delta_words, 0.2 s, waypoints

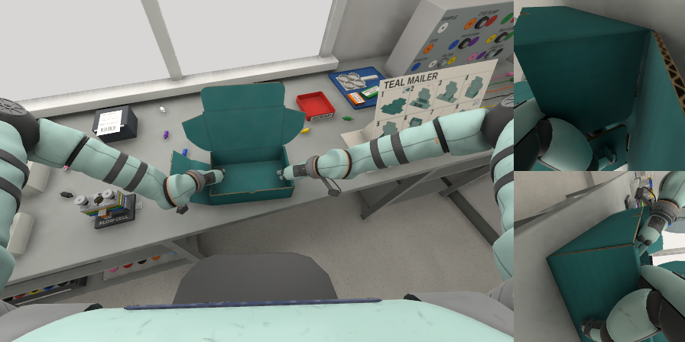R 102 572 347, -12 87 49, -99 -6 -14, 5, tips 13 31 104, 17 49 104, 4 49 105. L -142 568 358, -19 65 74, -98 -5 -20, 0, tips 13 -32 103, 17 -41 104, 5 -41 103. Base. Head -1 55. Camera 597, 0 85 53, 100 0 0

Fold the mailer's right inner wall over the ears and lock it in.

R left 1 down 4 tipaway 2 cw 1 tipright 1 close 5t506536478i500481490m500488494 L right 1 down 1 away 7 tipaway 0t506466479i498523484m499509494 B500500500
